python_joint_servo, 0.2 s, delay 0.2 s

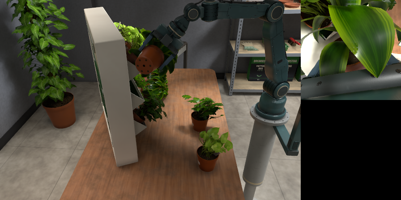R joints -22 14 77 15 47 107, 547 166 515, 67 8 -74, -73 19 -65, 95. Camera 428 1042 878, 13 -84 -53, -99 -12 -5
arm.servo_j([-0.389, 0.238, 1.341, 0.262, 0.818, 1.863])
arm.gripper.move(0.095)

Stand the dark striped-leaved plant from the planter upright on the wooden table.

arm.servo_j([-0.400, 0.250, 1.330, 0.265, 0.827, 1.868])
arm.gripper.move(0.087)
